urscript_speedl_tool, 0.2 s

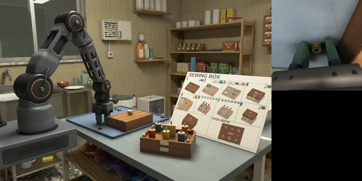R -178 364 1178, 0 100 -1, 89 0 -45, 37. Base. Camera 381, 0 17 99, 100 2 0

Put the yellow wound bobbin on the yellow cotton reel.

speedl(in_tool([0.001, -0.001, 0.002, 0.00, 0.00, 0.00]), a=5)
rq_move(212)
set_base([0.000, 0.000, 0.00])
